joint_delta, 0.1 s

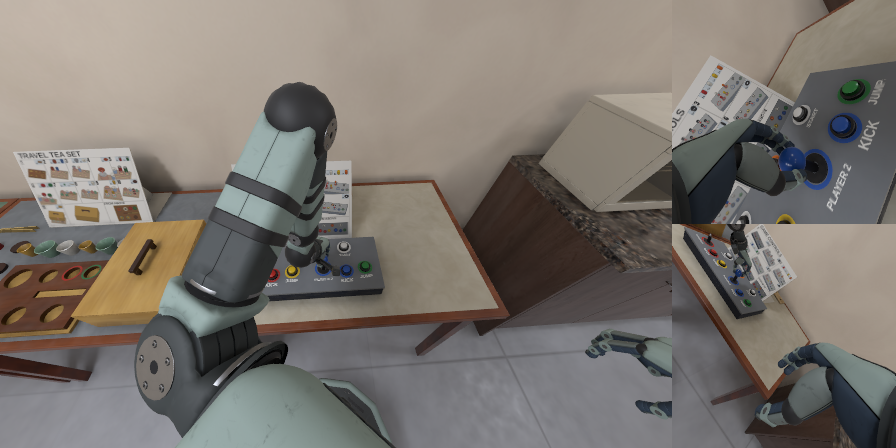R joints 146 78 63 126 67 -24 -81, 393 -260 1132, 0 1 -100, 65 76 0, 53, tips 13 6 105, 20 72 105, 5 72 105, -8 34 55. L joints 130 5 -13 138 -1 45 10, 394 299 918, 0 0 -100, -94 -35 0, 27, tips 14 -19 104, 20 -58 106, 5 -59 105, -8 -34 49. Torso joints 789. Base. Head 36 49. Camera 118 43 1519, 53 39 -76, 59 -81 0

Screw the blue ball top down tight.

R501501501501501500500500t500500500i500500500m500500500r500500500 L526633444490329468136486t501477493i498513496m500511496r500500499 B500500500
